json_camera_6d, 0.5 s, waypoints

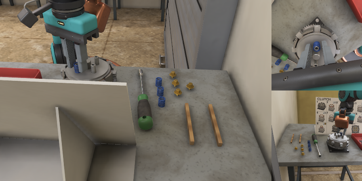R -136 -62 564, -1 79 61, -84 -34 43, 25. Camera 391, 0 -79 -61
{"arm": {"position": [-0.136, -0.062, 0.564], "rotation": [-0.545, 0.508, -0.667, -0.839, -0.337, 0.428], "gripper": 0.025}}

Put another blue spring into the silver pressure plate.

{"arm": {"position": [-0.121, -0.085, 0.550], "rotation": [-0.544, 0.508, -0.667, -0.839, -0.336, 0.428], "gripper": 0.025}}
